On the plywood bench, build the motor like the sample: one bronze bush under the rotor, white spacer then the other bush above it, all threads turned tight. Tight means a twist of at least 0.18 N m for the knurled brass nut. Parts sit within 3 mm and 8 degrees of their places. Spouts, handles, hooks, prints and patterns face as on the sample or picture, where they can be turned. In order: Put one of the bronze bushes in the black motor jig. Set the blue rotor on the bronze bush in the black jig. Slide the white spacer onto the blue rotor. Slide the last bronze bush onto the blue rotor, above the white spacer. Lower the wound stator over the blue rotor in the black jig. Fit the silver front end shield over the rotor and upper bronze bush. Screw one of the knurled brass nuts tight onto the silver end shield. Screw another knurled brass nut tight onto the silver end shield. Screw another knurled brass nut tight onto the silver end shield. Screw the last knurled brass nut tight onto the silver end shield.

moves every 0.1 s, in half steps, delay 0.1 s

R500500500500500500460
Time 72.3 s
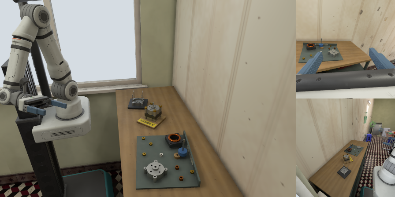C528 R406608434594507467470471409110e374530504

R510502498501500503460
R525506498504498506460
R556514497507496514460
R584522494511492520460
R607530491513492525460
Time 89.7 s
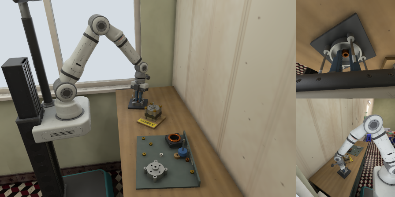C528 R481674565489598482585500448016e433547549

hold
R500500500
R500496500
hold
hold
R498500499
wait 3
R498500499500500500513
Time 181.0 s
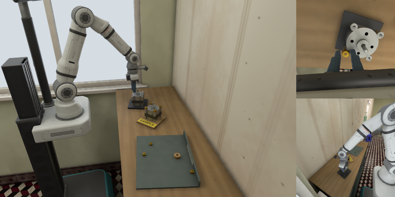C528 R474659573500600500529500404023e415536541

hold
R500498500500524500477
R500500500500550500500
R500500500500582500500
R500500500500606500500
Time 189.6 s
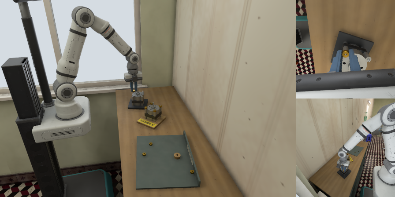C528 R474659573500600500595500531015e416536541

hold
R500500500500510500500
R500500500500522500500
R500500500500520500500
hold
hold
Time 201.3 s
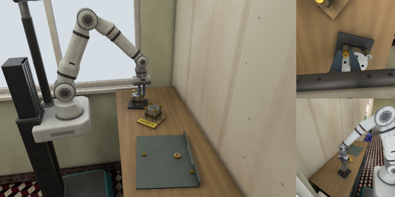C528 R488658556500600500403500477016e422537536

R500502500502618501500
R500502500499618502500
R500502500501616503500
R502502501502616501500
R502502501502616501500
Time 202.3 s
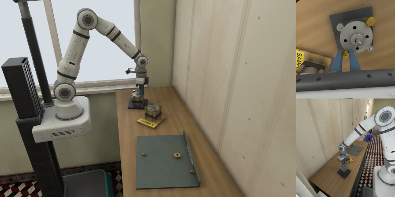C528 R488658557500600499529501596016e422538536

R501502498500616500500
R501502498500616500500
R502502496500616500500
R502502496500616500500
R502502496500618500500
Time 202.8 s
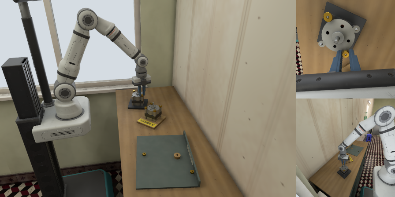C528 R488658557500600500596500528016e422538536

R499502497500618500500
R499502497499616502500
R499502497499616502500
R499502497501606503510
R499502497502550501508
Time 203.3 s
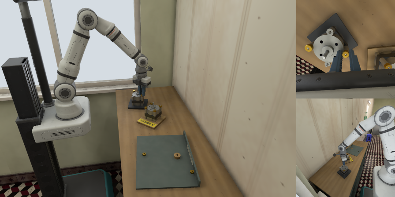C528 R488658557500600500575500434016e422538536

R499502497500482500500
R500500500498424499500
R500498500498394499500
R500498500500382500500
R500498500500378500500
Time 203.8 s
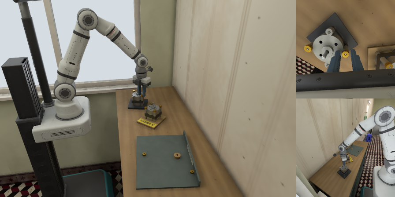C528 R488659557500600500586500449024e422538536

R500500500500378500500
R500500500500378500500
R500500500500378500500
R500500500500378500500
R500500500501378498500
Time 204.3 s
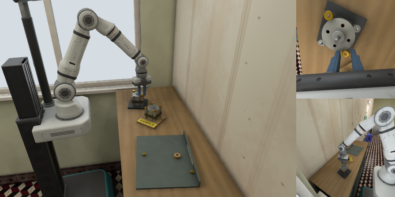C528 R488658556499600500587500549024e423538536

R500500500501380498500
R498500499498380499500
R498500499498378499500
R500500500500378500500
R500498500500378500500
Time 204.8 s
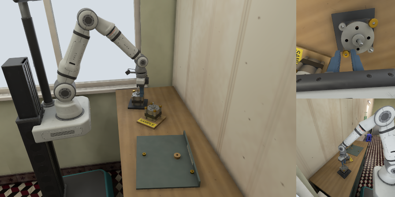C528 R488659556500600499502501600024e422538536

R500498500500378500500
R500500500499378497500
R500500500501378498500
R500500500500378500500
R500500500500380500500
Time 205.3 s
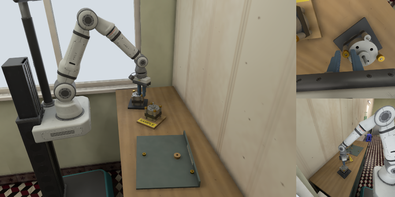C528 R488659556500600500420501560024e422537536

R500500500499380497500
R500500500499378497500
R500498500498378499500
R500500500500378500500
R500500500500378500500
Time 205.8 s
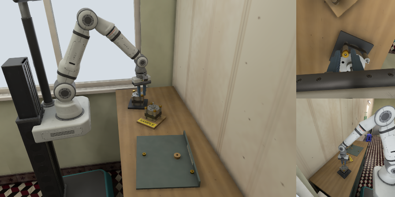C528 R488658556500600500413500451024e422538536

R500500500501378498500
R500498500501386498500
R500500500500426500500
R498500499500468500500
R500500500
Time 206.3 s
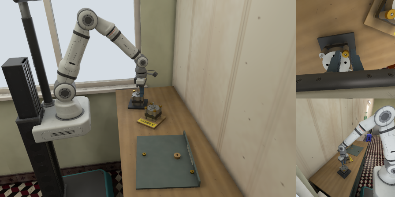C528 R488658557500600501484501401024e422538535

hold
hold
R500500500500524500490
R500500500500550500500
R500500500500580500500
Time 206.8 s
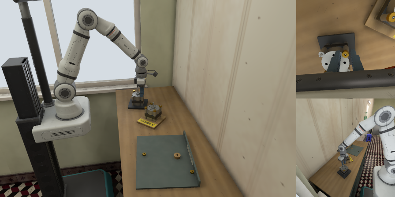C528 R488658556500600501485501401024e422538535

R500498500499600502500
R500498500499610502500
R500498500500612500500
R500498500500614500497
R500498500500614500500
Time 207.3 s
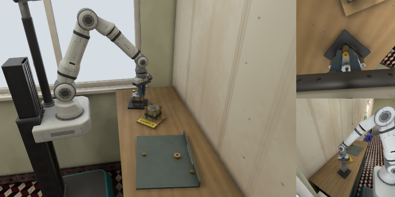C528 R488659556500600500423500436016e422538536

R500498500502614501500
R500498500502614501500
R500498500502614501500
R500498500499612502500
R500498500500612500500
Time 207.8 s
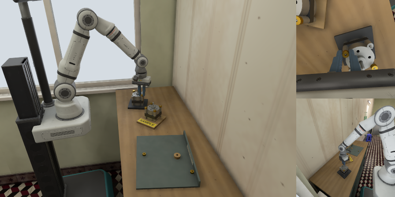C528 R488659556500600500407500537016e422538536

R500498500500614500500
R500498500500614500500
R500498500502614501500
R501498498502614501500
R501498498502614501500
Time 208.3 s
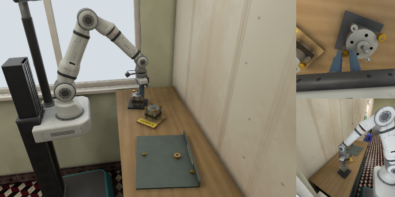C528 R488659557500600499478501598016e422538536

R501498498499612502500
R501498498500612500500
R501498498500614500500
R501498498500614500500
R501498498500614500500
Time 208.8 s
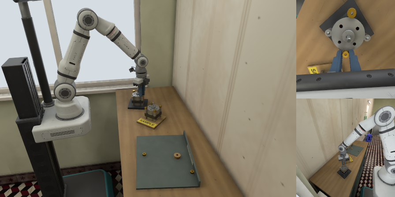C528 R488659557500600500561500579016e422538536

R501498498500614500500
R501498498500614500500
R501498498500612500500
R501498498500612500500
R501498498502614501500
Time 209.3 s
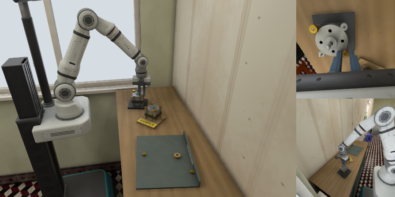C528 R488659557500600500599500484016e423538536

R501498498502614501500
R499498497500602500507
R499498497500546500500
R498498499500480500500
R498498499500424500500
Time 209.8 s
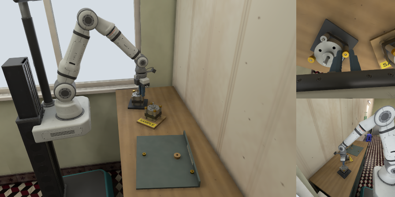C528 R488659557500600501555500417016e422538535

R500500500498394499500
R500500500498382499500
R500500500498380499500
R500500500500378500500
R500500500500378500500
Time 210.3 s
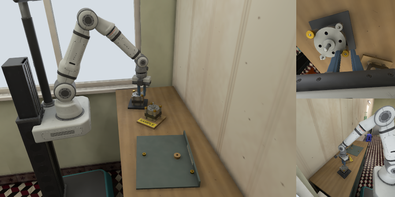C528 R488658556500600500597500476023e422538536

R500500500500378500500
R500500500500378500500
R500500500500378500500
R500500500501378498500
R498500499501378498500
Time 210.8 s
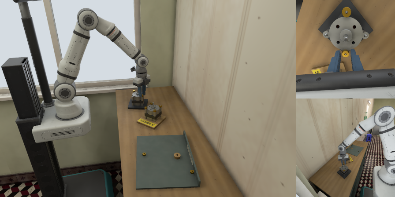C528 R488658557499600500561501579023e423538536

R498500499498380499500
R500498500498380499500
R502500501500378500500
R500500500500378500500
R500500500501378498500
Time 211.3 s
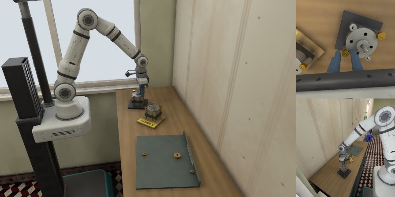C528 R488658557500600500463500593023e422538536

R500498500501378498500
R500498500499378497500
R501500498498378499500
R500500500498378499500
R500500500500380500500
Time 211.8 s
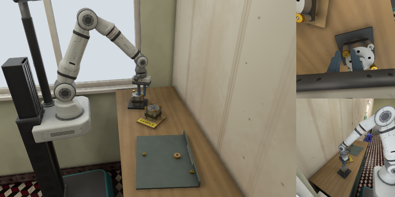C528 R488658556501600500403501524023e422538536

R500500500500380500500
R498500499500378500500
R500500500501378498500
R500498500501378498500
R500498500499386497500
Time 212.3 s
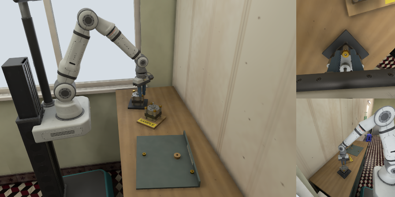C528 R488659556500600500431500428023e422538536

R500500500498424499500
R500500500500468500500
R500500500
hold
hold
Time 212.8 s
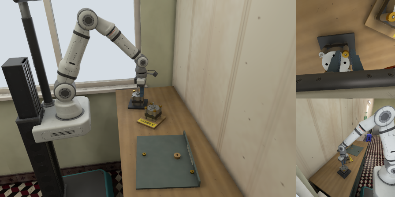C528 R488658556500600500488500401023e422538536

R500500500500524500491
R498500499500550500500
R498500499500584500500
R498500499500606500500
R498500499501618503500
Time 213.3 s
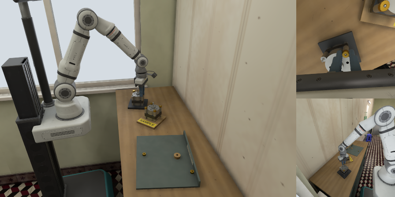C528 R488659557500600500467500406016e422537535

R498500499501620503496
R500500500501622503500
R500500500500622500500
R500500500499622502500
R500500500499622502500
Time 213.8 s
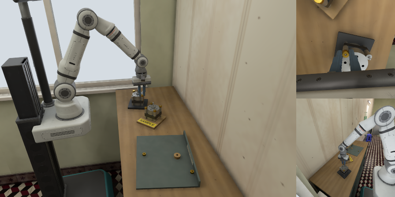C528 R488659556500600500401500489016e422538536

R500500500500622500500
R500500500500622500500
R500500500502622501500
R500500500502620501500
R500500500500620500500
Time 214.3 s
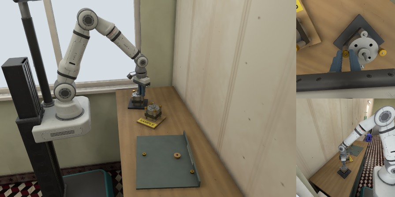C528 R488659556500600499441500581016e422538536

R500500500500622500500
R500500500500622500500
R500500500502622501500
R501500498502622501500
R501500498502622501500
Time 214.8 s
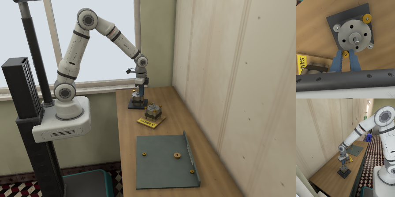C528 R488659557500600499530501595016e422538536

R501500498500622500500
R501500498500622500500
R501500498499620502500
R501500498499620502500
R499500497500622500500
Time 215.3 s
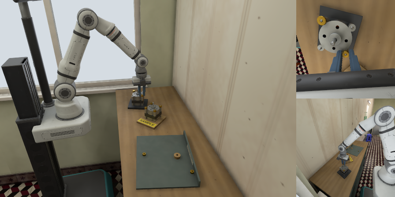C528 R488659557500600500599500512016e423538536

R499500497500622500500
R498500499500622500500
R498502499499610502510
R498502499500552500507
R498500499500484500500
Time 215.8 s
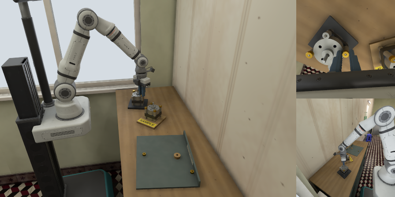C528 R488659557500600500568500427016e422538536

R498500499500424500500
R500500500500394500500
R500500500500380500500
R500500500500378500500
R500500500498378499500
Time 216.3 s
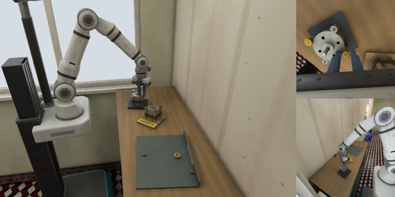C528 R488659557500600500594500466023e423538536

R500500500498378499500
R500500500500378500500
R500498500500378500500
R501500498500380500500
R500500500501380498500
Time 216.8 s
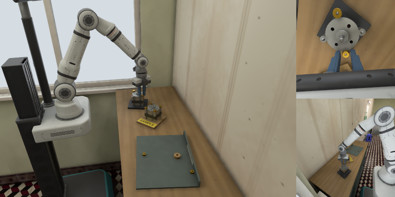C528 R488659557500600500576501565023e423538536

R500500500500378500500
R500498500500378500500
R500500500498378499500
R500500500501378498500
R498500499500378500500
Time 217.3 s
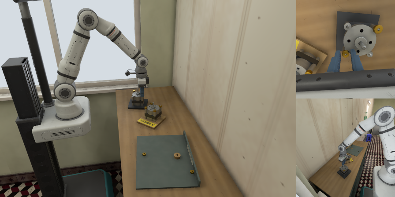C528 R488659557500600500482500598023e423538536

R500498500500378500500
R500500500498378499500
R500500500499378497500
R500500500501380498500
R500498500500380500500
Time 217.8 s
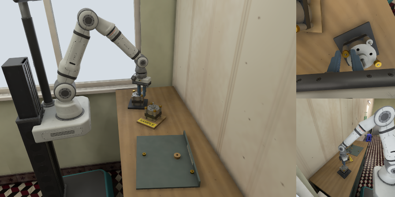C528 R488659557500600500406500533023e423538536

R500500500500378500500
R500500500498378499500
R500500500501378498500
R500498500501378498500
R500500500500378500500
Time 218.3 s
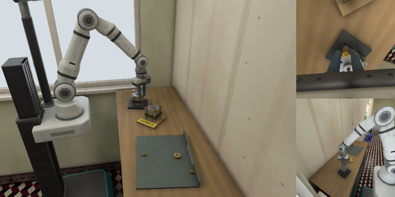C528 R488659557500600500424500435023e423538536

R498500499498386499500
R500500500498426499500
R500500500501468498500
hold
hold
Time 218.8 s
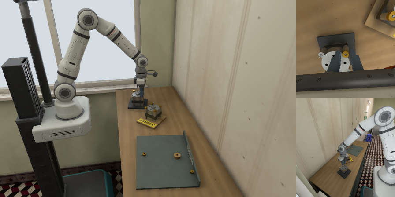C528 R488659557500600500489500401023e423538536

hold
R500498500500524500491
R500498500499552502500
R500498500499584502500
R500500500500604500500
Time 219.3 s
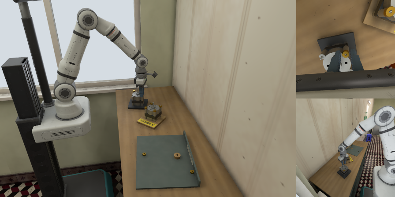C528 R488659557500600500473500404023e423538536

R500500500500618500500
R500500500502622501500
R500500500502622501496
R500500500500622500500
R500500500500622500500
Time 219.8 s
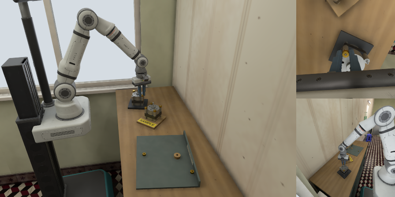C528 R488659557500600500409500458016e422538536

R500500500500622500500
R500500500502620501500
R500500500501620503500
R500502500501622503500
R500502500502622501500
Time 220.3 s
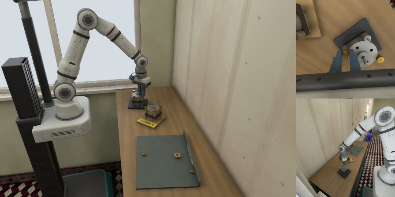C528 R488659557501600500418501557016e422538536

R500502500500622500500
R500502500500622500500
R500502500501622503500
R500502500502622501500
R500502500502622501500
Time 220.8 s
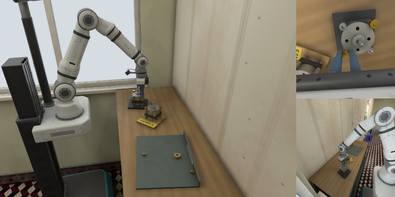C528 R488659557500600499509501600016e423538536

R500502500500622500500
R500502500500622500500
R500502500500622500500
R500502500502620501500
R500502500502620501500
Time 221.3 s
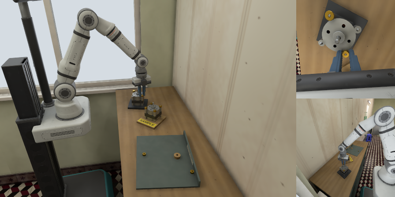C528 R488659557500600500591500542016e423538536

R500502500502622501500
R500502500499622502500
R500502500499622502500
R500502500499610502510
R500502500500552500507
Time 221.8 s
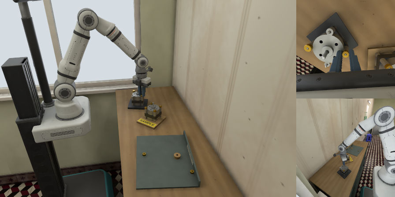C528 R488659557500600500575500434016e423538536

R500502500500484500500
R500500500500430500500
R498498499501404498500
R498498499501394498500
R500500500500392500500
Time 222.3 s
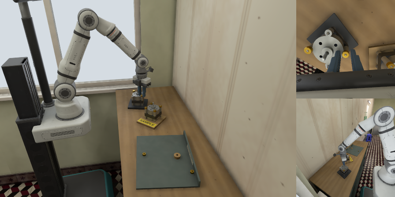C528 R488659557500600500584500445023e423538536

R500500500498392499500
R500500500500392500500
R498500499500392500500
R500500500500392500500
R502500501501392498500
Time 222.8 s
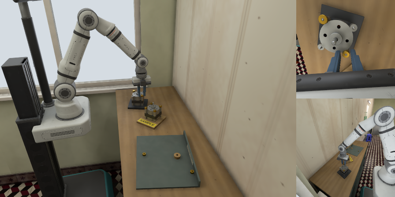C528 R488659557499600500594501534023e423538536

R500500500501394498500
R498498499498394499500
R500500500498392499500
R502500501500392500500
R501500498500392500500
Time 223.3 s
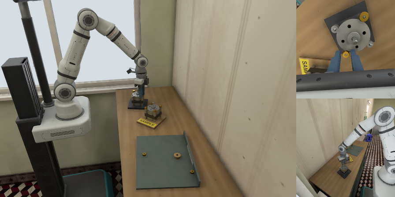C528 R488659557500600499529501596023e423538536

R498498499500392500500
R497500501500400500500
R500500500500434500500
hold
hold
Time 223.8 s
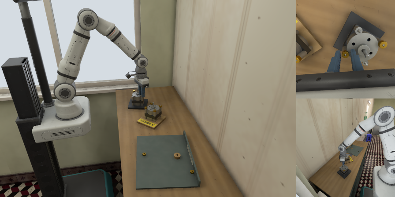C528 R488659557500600500449500586023e423538536

R500500500500500500500
hold
hold
R498498499500524500477
R498498499500550500500
R498498499500582500500
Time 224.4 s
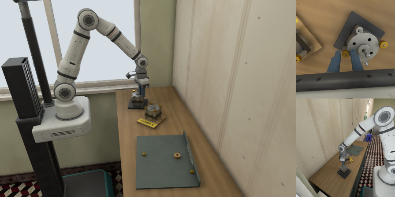C528 R488659556500600500451500587023e423538536

R500500500500606500500
R500500500500618500500
R500500500500618500500
R501500498500598500500
R501500498500576500500
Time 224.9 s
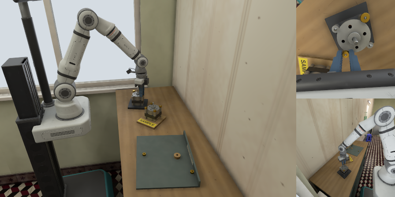C528 R488659557500600500543500590016e423538536

R501500498500562500500
R501500498500560500500
R501500498502560501500
R501500498502558501500
R499500497500546500500
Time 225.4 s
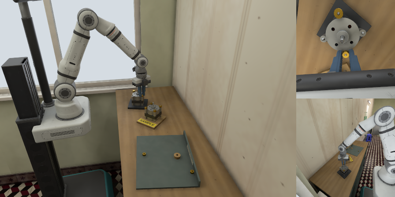C528 R488659557500600500584500555016e423538536

R499500497500532500500
R499500497500524500500
R499500497500520500500
R500500500500492500500
hold
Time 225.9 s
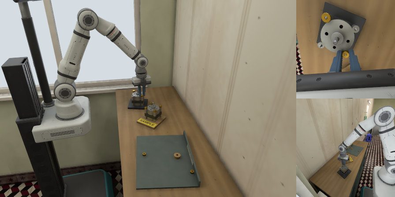C528 R488659557500600500594500534016e423538536

hold
hold
hold
R500500500500512500500
R500500500500522500500
R500500500500520500500
